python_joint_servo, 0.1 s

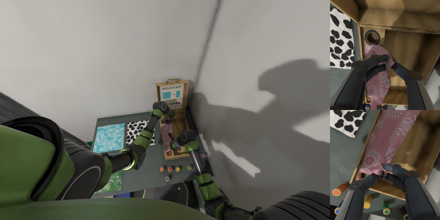R joints -29 -7 106 34 -96 67, 391 12 137, 31 11 -95, 75 -64 17, 0, tips 0 -9 145, 12 6 145, -12 6 145. L joints -9 14 82 35 -76 117, 571 84 135, 0 0 -100, 36 -93 -1, 0, tips 0 12 146, 12 -1 142, -12 -2 142. Torso joints 779. Base. Camera 104 16 974, 56 12 -82, 22 -98 0
right.servo_j([-0.508, -0.121, 1.852, 0.589, -1.680, 1.166])
right.gripper.move(0.000)
right.move_thumb(0.000, -0.009, 0.145)
right.move_index(0.012, 0.006, 0.145)
right.move_middle(-0.012, 0.006, 0.145)
left.servo_j([-0.153, 0.240, 1.424, 0.610, -1.325, 2.040])
left.gripper.move(0.000)
left.move_thumb(0.000, 0.012, 0.146)
left.move_index(0.012, -0.001, 0.142)
left.move_middle(-0.012, -0.002, 0.142)
torso.move(0.779)
base.move(0.000, 0.000, 0.000)

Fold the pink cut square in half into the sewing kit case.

right.servo_j([-0.460, -0.114, 1.818, 0.571, -1.706, 1.123])
right.move_thumb(0.000, -0.008, 0.145)
right.move_index(0.012, 0.004, 0.144)
right.move_middle(-0.012, 0.004, 0.144)
left.servo_j([-0.189, 0.269, 1.349, 0.608, -1.265, 2.041])
left.move_thumb(0.000, 0.011, 0.146)
left.move_middle(-0.012, -0.001, 0.142)
